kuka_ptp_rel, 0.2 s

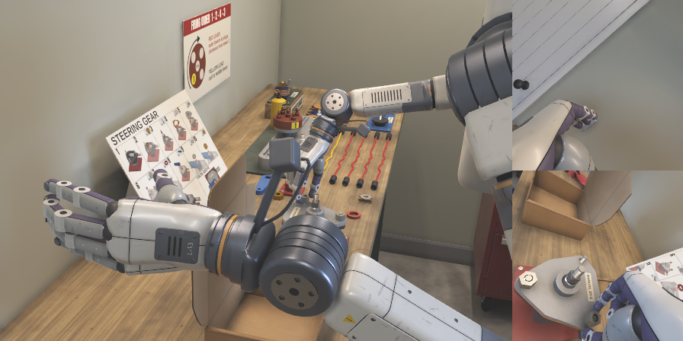R joints 35 50 -50 77 94 -58 -66, 531 -291 111, 0 -1 -100, 32 95 -1, 13, tips 15 27 124, 15 68 125, 6 42 72, -10 40 64, -22 40 57. L joints -33 18 49 136 54 -24 75, 399 466 458, 91 -40 3, -40 -91 -9, 96, tips 15 12 123, 21 -106 124, 4 -106 125, -13 -107 122, -28 -104 102. Torso joints 927. Base. Camera -20 886 725, 46 -79 -39, -86 -51 2

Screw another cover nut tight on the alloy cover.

R: PTP_REL {A1 6.74, A2 -6.07, A3 -2.48, A4 -11.11, A5 1.98, A6 -16.26, A7 -22.60}
R: SET_ring({ring_x 0.0, ring_y 0.0, ring_z 1.5})
R: SET_little({little_x 0.7, little_y -0.3, little_z 1.0})
L: PTP_REL {A1 -0.10, A2 0.02, A3 0.05, A4 0.00, A5 0.11, A6 0.08, A7 -0.03}
